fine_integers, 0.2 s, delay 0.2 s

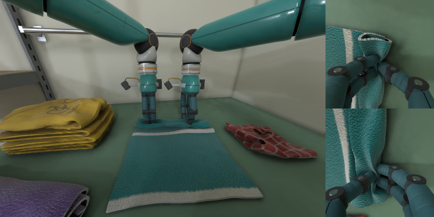R 541 -91 881, -14 -2 -99, 99 9 -14, 0, tips 0 -14 145, 12 4 147, -12 2 147. L 533 41 884, -16 -3 -99, 98 6 -16, 0, tips 0 6 146, 12 -10 147, -12 -9 147. Base. Head 0 24. Camera 200 0 1071, 91 0 -41, 0 -100 0
54119,-9107,88136,-20558,-22481,1638,16,0,-1426,14549,1152,401,14694,-1151,198,14704,53349,4150,88368,-20773,-22118,1982,0,0,633,14607,1152,-1038,14703,-1151,-897,14734,0,0,0,-15,4183

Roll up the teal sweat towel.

54584,-9098,88034,-20576,-22486,1628,0,0,-126,14049,1152,-407,14275,-1152,-802,14204,53951,4343,88080,-20769,-22136,1910,0,0,-644,13971,1151,-24,14342,-1151,111,14301,-376,0,-10,-15,4176
